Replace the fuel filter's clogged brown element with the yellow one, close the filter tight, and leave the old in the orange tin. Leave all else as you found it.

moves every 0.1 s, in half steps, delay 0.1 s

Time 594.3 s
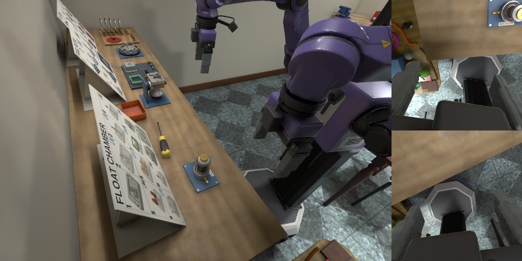C545 R513578418500600500483500599094e590523453 L546576314500600500483500599094e630518317

hold
B504500504
B515500514
B529501528
R492504494 L492506494 B542502541
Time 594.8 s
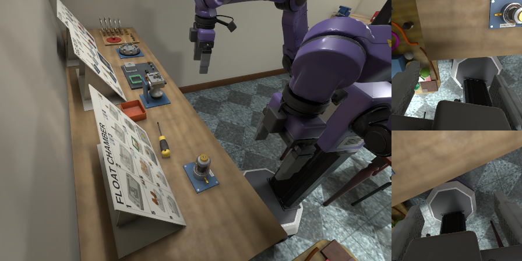C545 R510578415499600499480500598094e587523452 L546575311499600500480500598094e629518316

B553502550
R494504492 L496504492 B560503555
B562503559
B560503558
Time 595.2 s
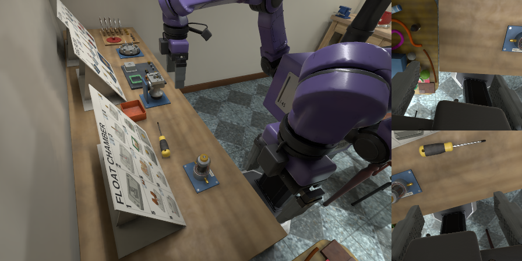C545 R488579386500600500466500594094e561523437 L538576289500600500466500594094e622518308

B555503552
B547502544
B535501531
L502498506 B520501517
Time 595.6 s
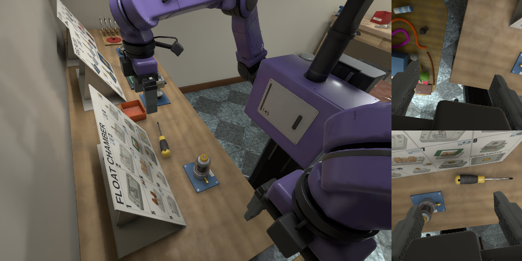C545 R471579356500600500453500588094e535523416 L535576268500600500453500588094e615518298

hold
R506494510 L506494510
hold
R500500502
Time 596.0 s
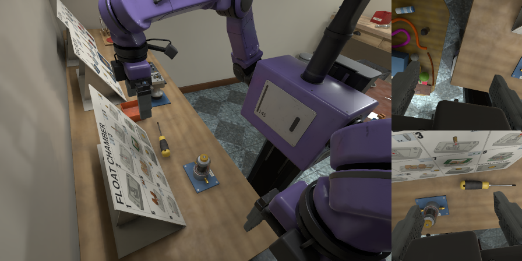C545 R469578353500600500451500587094e530523411 L535576266500600500451500587094e613518296

hold
hold
hold
hold
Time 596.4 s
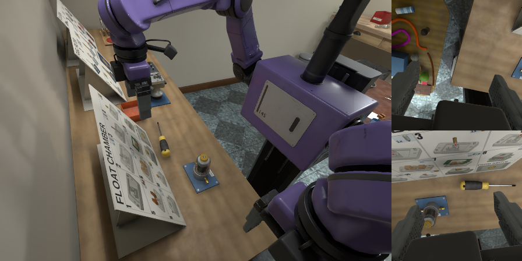C545 R469579353500600500451500587094e530523411 L534576265500600500451500587094e613518296

hold
hold
hold
R492508508500514500500 L494508520500518500500
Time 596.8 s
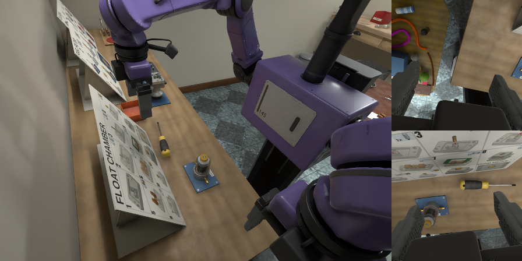C545 R469579353500600500451500587094e530523411 L535576266500600500451500587094e613518296

R484516518500530500500 L490518542500540500500
R472528530500540500500 L482530572500560500500
R462536538500542500500 L476538592500570500500
R458540540500542500500 L472546606500578500500
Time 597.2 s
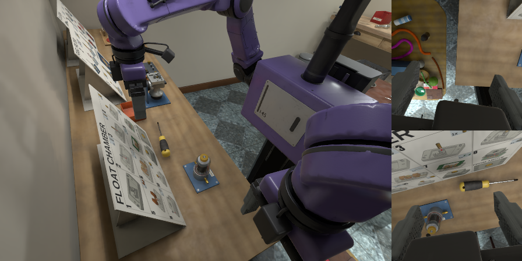C545 R466582356500600500467500594094e529523411 L533580274500600500475500597094e613518296

R458540542500544500500 L472548612500586500500e488510486
R462536538500544500500 L472550614500594500500e478514480
R466532532500542500500 L472548614502598500500
R472526526500542500500 L472548614502600500500
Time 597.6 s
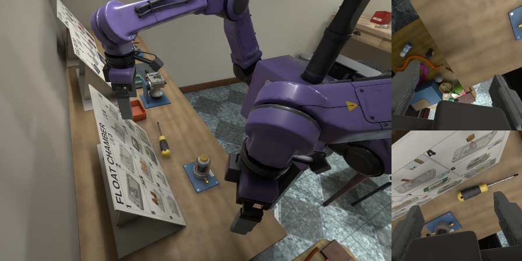C545 R459589364501600500494500600094e527524412 L528588294500600499529501596094e611519294

R478522520500540502500 L470550616502602500500
R488514514500528502500 L470550616502602500500
L470550614502600502500
L474548610502598502500e434528496
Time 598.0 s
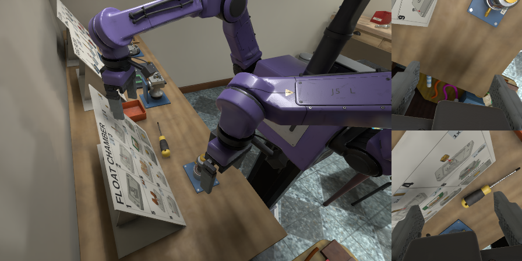C545 R455592367500600500515500599094e526525411 L523597314501600499580500560094e602522292

L474544604502594502500e432532500
L478540592500586500500e434532502
L478534578500580500500
L484526562502570500500
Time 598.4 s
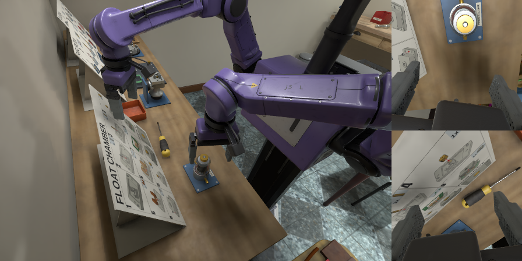C545 R455592367500600500516500599094e526525411 L519605332501600499600500507094e590528293

L488520546502558500500
L494512526502536502500
L496506512
hold
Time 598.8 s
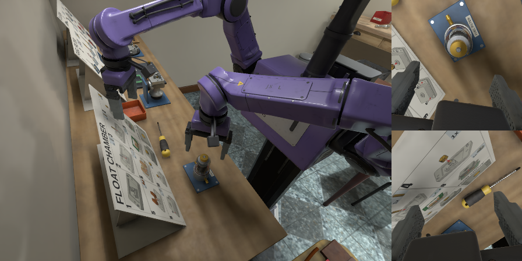C545 R455592367500600500516500599094e526525411 L517608340500600500597500475094e583532294

L500500500500500500500
hold
L500500500500504500494
L502504504500524500500
L502510508500548500487
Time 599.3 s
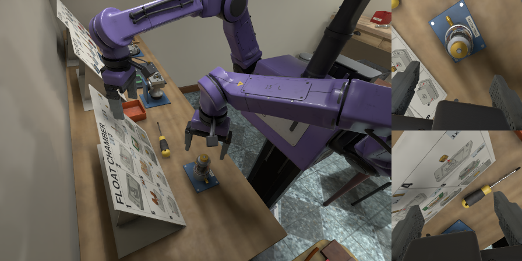C545 R455592367500600500516500599094e526525411 L517608340500600500596500473094e583532294

L504518512500574500500
L504522514500590500481e476544472
L504526516500604500500e474552468
L504526514500612500494e472558468
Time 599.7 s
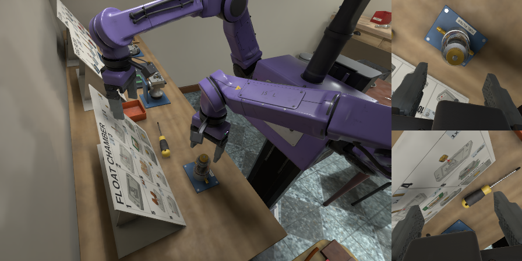C545 R455592367500600500516500599094e526525411 L517612343500600500574500433075e580537290

L504528512500620500500e472560470
L502526510500622500493e476562470
L502526506500622500500e478564472
L502522504500620500494e480562476
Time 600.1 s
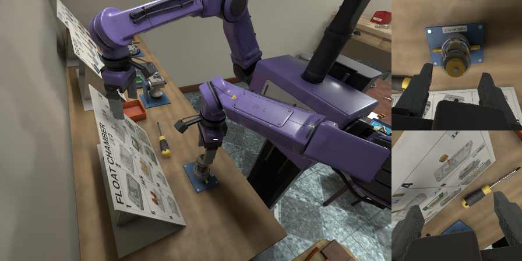C545 R455592367500600500516500599094e526525411 L518616345500600500509500400062e575547285

L502520504500614500500e484558480
L500516502502604500500e486554484
L500514502502590500500e490548486
L500510500500576500500e490542490
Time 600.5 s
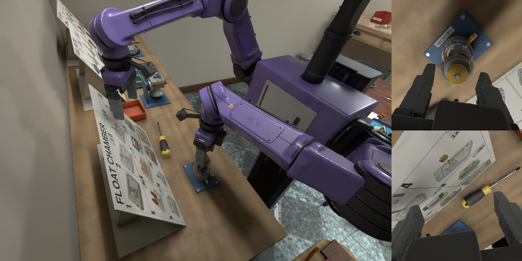C545 R455592367500600500516500599094e526525411 L518620345500600500443500418056e572558281

L500508500500548500500e494526494
L500504500500522500503
hold
L500500500500500500495
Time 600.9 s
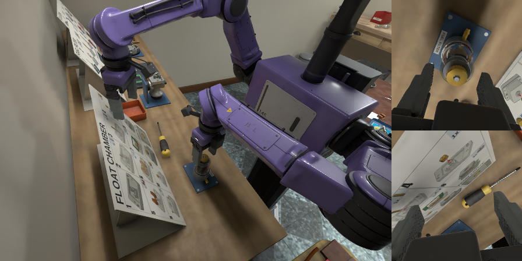C545 R455592367500600500516500599094e526525411 L518621345500600500422500437059e571563280

hold
hold
hold
hold
L502504502500500500490
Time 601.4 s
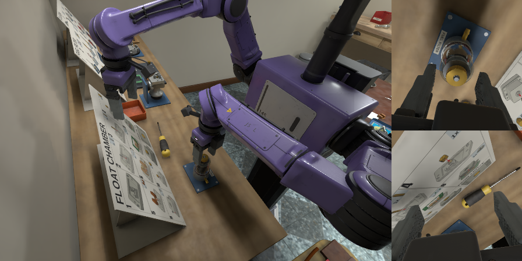C545 R455592367500600500516500599094e526525411 L518621345500600500423500437054e571563280

L502508500500500500482
L502512500
L500510500
hold
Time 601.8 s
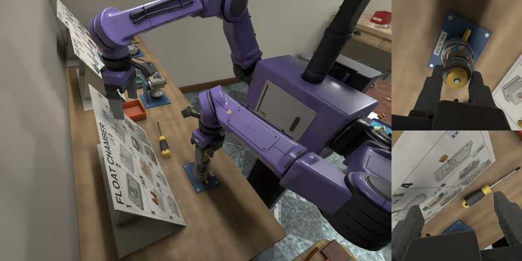C545 R455592367500600500516500599094e526525411 L518622345500600500423500437036e571564280

hold
hold
L500500500500500500480
hold
hold
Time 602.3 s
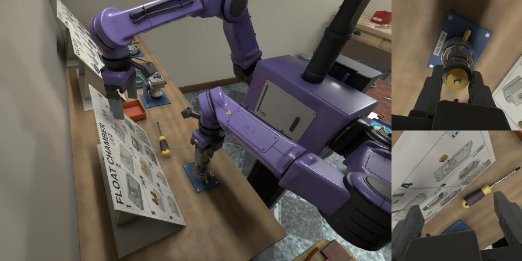C545 R455592367500600500516500599094e526525411 L518623345500600500423500437027e570564280

hold
L502500500500476500500
L502500500500432500500
L502500500500390500500e510454512
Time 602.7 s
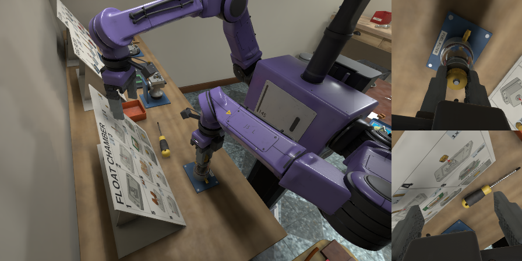C545 R455592367500600500516500599094e526525411 L518623345500600500428500431027e570564280

L502500500500370500500
L502500500500364500500
L502500502500364500500e512442524
L502500502500364500500
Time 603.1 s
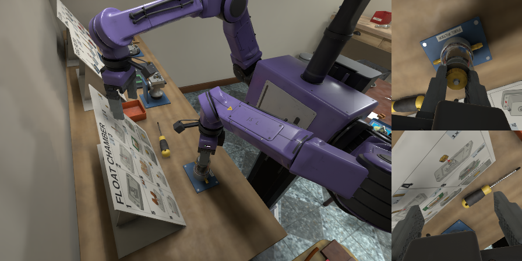C545 R455592367500600500516500599094e526525411 L518623345500600500497500400027e572555283

L502500502500366500500
L502500502500366500500e514444536
L502500502500364500500
L502500502500364500500
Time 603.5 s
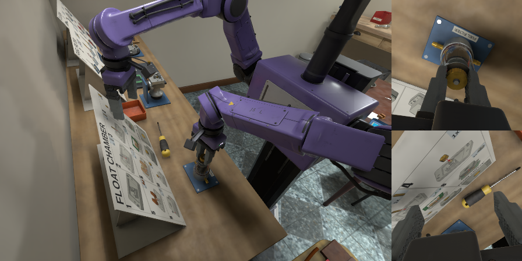C545 R455592367500600500516500599094e526525411 L518623345500600500572500431027e575544288

L502500502500364498500e516446550
L502498502500366498500
L502498502500366498500
L502498502500366500500e516454562
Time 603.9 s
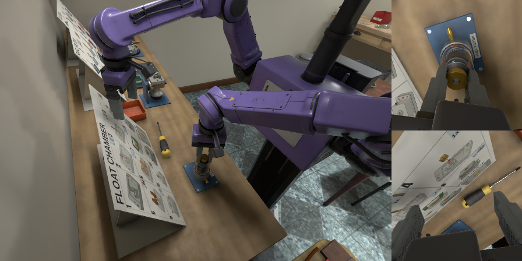C545 R455592367500600500516500599094e526525411 L518623345500600500600500507027e578535296

L500498502500364500500
L500498502500364500500
L500498502500366498500
L500498502500366498500e514472570
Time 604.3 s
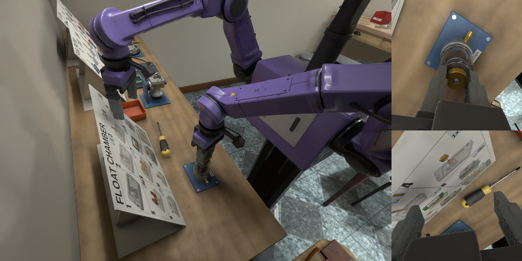C545 R455592367500600500516500599094e526525411 L518623345500600500561500579027e581527308

L500498502500366498500
L500498502500366500500e514482562
L500498502498366500500e510490544
L500498502498366500500e504496516
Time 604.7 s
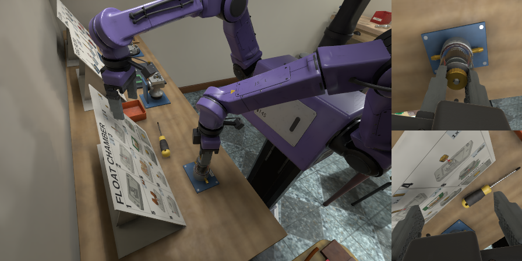C545 R455592367500600500516500599094e526525411 L518623345500600501482499598027e584522320

L500498500500366500500e502498504
L500498500500366500500e500500500
L500498500500366500500e500500500
L500498500500366500500e500500500
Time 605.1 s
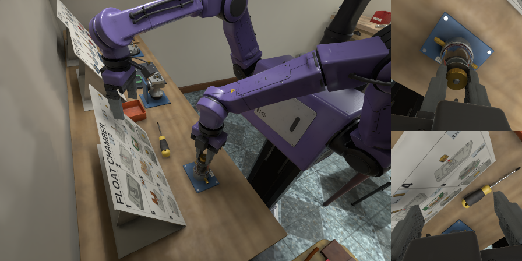C545 R455592367500600500516500599094e526525411 L518623345500600500415500553027e585522323

L500498500500366500500e502498506
L500498500500416500514
L500498500500504500509
L500498500500584500500e488514446
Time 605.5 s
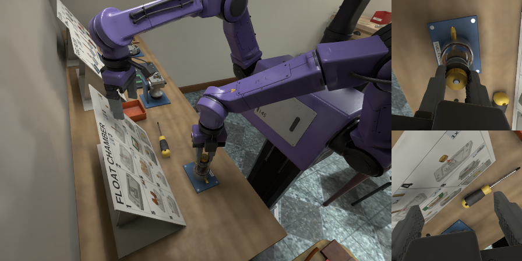C545 R455592367500600500516500599094e526525411 L518623345500600500401500489038e585521323

L502500500500624500500
L500502500500634500500e482528422
L500502500500634500500
L500500500500634500500e480538426
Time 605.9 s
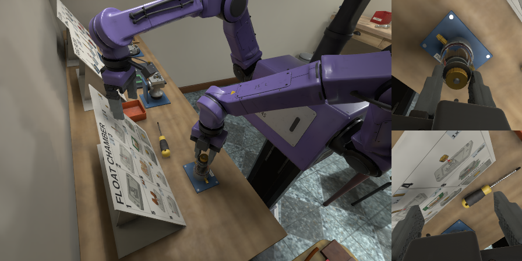C545 R455592367500600500516500599094e526525411 L518623345500600500418500558036e583524313

L500498500500634500500
L500500500500634500500e482546434
L500500500500634500500
L500500500500634500500e482552444
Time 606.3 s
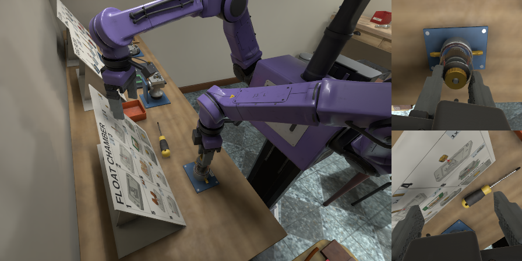C545 R455592367500600500516500599094e526525411 L518623345500600500488500599036e579531300

L500500500500634500500
L500500500500634500500e482556452
L500500500500634500500
L500500500500634500500e484558460
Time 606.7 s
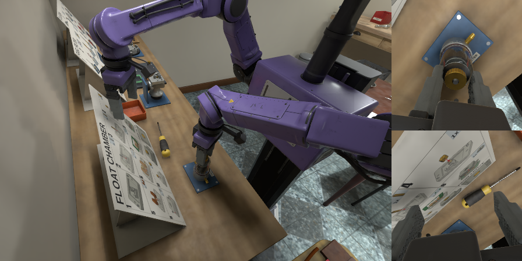C545 R455592367500600500516500599094e526525411 L518622345501600500566499575036e576541291

L500502500500632500500
L500502500500632500500e486560468
L500500500500634500500
L500500500500634502500e488560474
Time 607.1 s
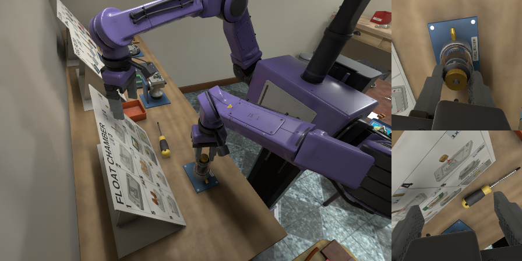C545 R455592367500600500516500599094e526525411 L518623345501600500600499502036e573551284

L500500500500634502500
L502502500500634500500e488560482
R500500500 L500500500500634500500
L500500500500634500500e488558490
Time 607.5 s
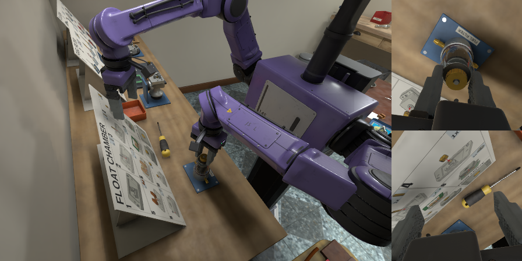C545 R455592367500600500516500599094e526525411 L518623345500600500568500427036e571561280

L500500500500634500500
L502500500500634500500e490560494
L502500500500634500500
L500500500500634500500e490564500
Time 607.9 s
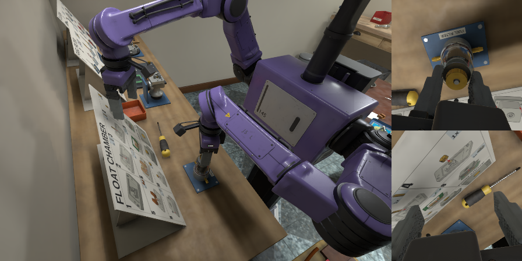C545 R455592367500600500516500599094e526525411 L518622345500600500492500400036e569571279

L500500500500634500500
L500502502500608500500
L500502502500564500500
hold
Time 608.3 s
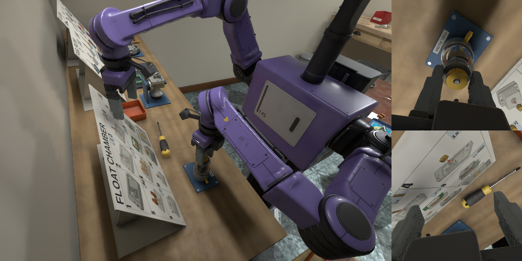C545 R455592367500600500516500599094e526525411 L518623345500600500426500433036e568581279

L500500500
hold
hold
L500500500500454500484e502488498
L500500500500408500500
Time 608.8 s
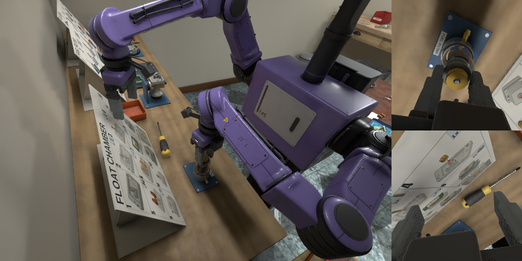C545 R455592367500600500516500599094e526525411 L518623345500600500423500436036e567582279

L500498500500374500500
L502498500500366500500e510440498
L502498500500364500500
L502498502500366500492e510444504
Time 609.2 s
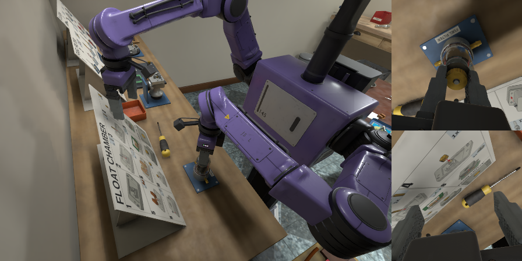C545 R455592367500600500516500599094e526525411 L518623345500600500487500401027e569574279

L502498502500366500500
L502498502500366500500e508444512
L502498502500366500500
L502498502500366500500e510446516
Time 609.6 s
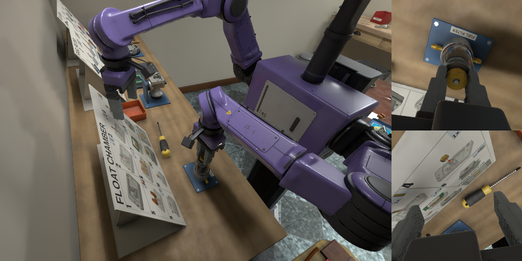C545 R455592367500600500516500599094e526525411 L518623345500600500565500424027e570564280

L502498502500366500500
L502498502500366500500e512444522
L502498502500366500500
L502498502500366500500e512444530
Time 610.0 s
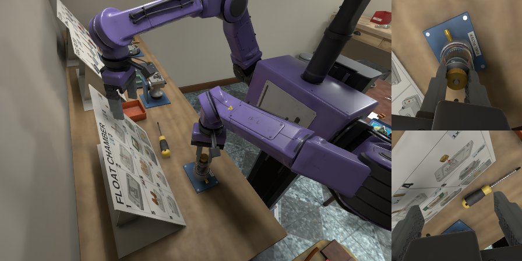C545 R455592367500600500516500599094e526525411 L518623345500600500600500497027e573554283

L500498502500366500500
L500498502500366498500e512446536
L500498502500366498500
L500498502500364500500e516448544
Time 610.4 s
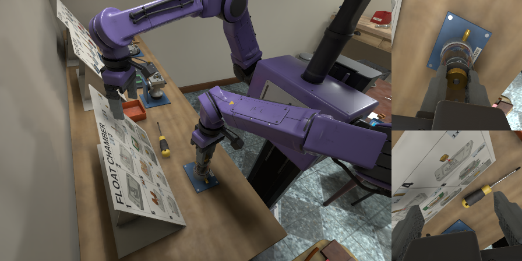C545 R455592367500600500516500599094e526525411 L518623345500600500569500572027e575544288

L500498502500364500500
L500498502500366500500
L500498502500366500500e516450558
L500498502500366500500
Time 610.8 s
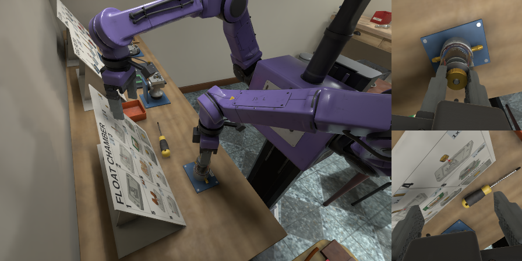C545 R455592367500600500516500599094e526525411 L518623345500600500493500600027e578534297

L500498502500366500500e516460564
L500498502500366500500
L500498502498366500500e518468570
L500498500498366500500
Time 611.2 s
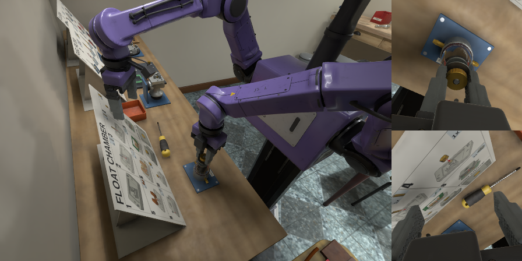C545 R455592367500600500516500599094e526525411 L518623345500600501421500561027e581526308

L500498500498366500500
L500498500500382500515
L500498500498460500509
L500498500498548500500e494506470
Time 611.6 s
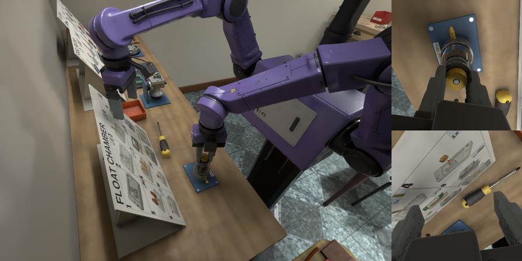C545 R455592367500600500516500599094e526525411 L518622345500600501401500488041e585522322

L502500500500610500500
L500500498500630500500
L500500498500636500500e482530426
L500500500500636500500
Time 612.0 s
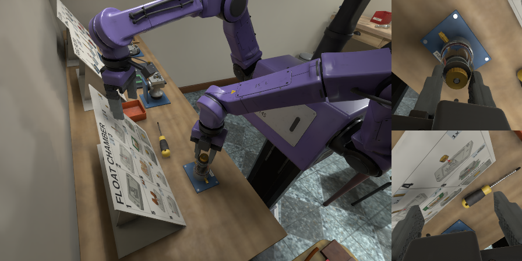C545 R455592367500600500516500599094e526525411 L518622345500600500413500548036e583524314

L500500500500634500500e480542428
L500500500500634500500
L500500500500634500500e482548436
L500500500500634500500
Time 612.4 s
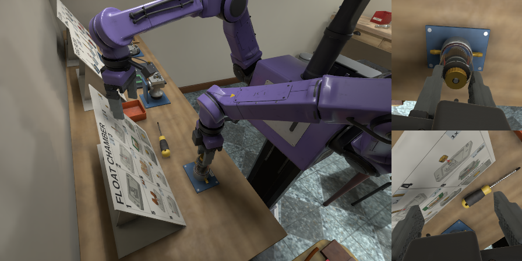C545 R455592367500600500516500599094e526525411 L518622345500600500478500598036e580530302

L500500500500632500500e482554446
L500500500500632500500
L500500500500634500500e482556454
L500500500500634500500
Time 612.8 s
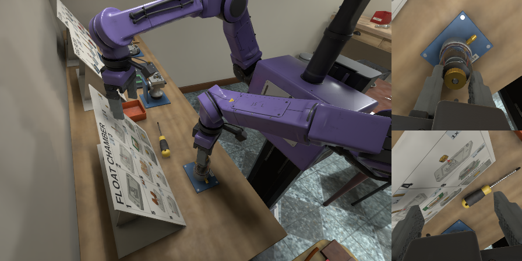C545 R455592367500600500516500599094e526525411 L518622345500600500557500582036e576540292

L500500500500634500500e484558462
L500502500500634500500
L500500500500634502500e486560470
L500500500500634500500
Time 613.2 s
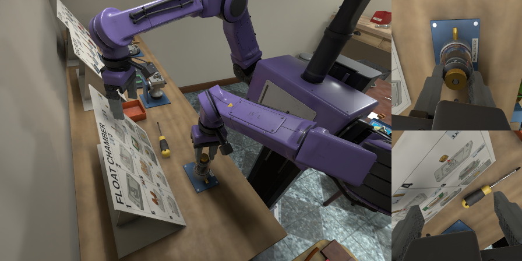C545 R455592367500600500516500599094e526525411 L518622345501600500599499512036e573550285

L500500500500634500500e488558478
L500502500500634500500
L500502500500634500500e490562482
L500500500500634500500
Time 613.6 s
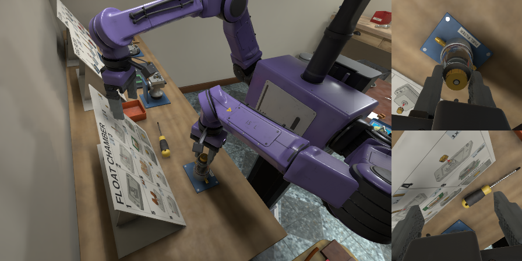C545 R455592367500600500516500599094e526525411 L518622345500600500576500435036e571560281

L500500500500634500500e490562488
L500500500500634500500
L500500500500634500500e492558494
L502500500500634500500
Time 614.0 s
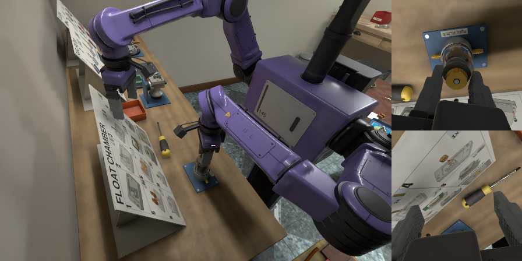C545 R455592367500600500516500599094e526525411 L518622345500600500502500400036e569570279

L500500502500634500500e492560500
L500500500500626500500
L500502500500586500500
L500502500500542500500
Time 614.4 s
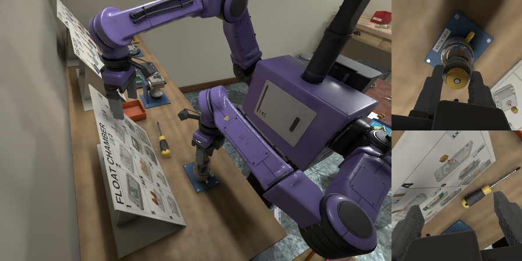C545 R455592367500600500516500599094e526525411 L518622345500600500429500429036e568580279

hold
hold
L500500500500500500500
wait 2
L500498500500454500484e502488498
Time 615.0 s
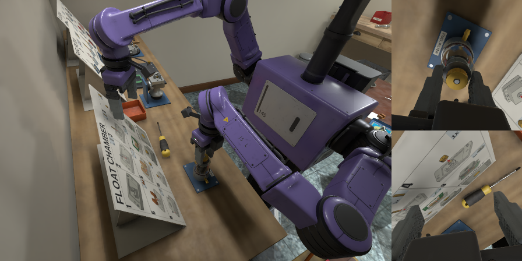C545 R455592367500600500516500599094e526525411 L518622345500600500422500437036e567583279

L500498500500406500500
L502498500500372500500
L502498500500366500500e510438498
L502498500500366500492
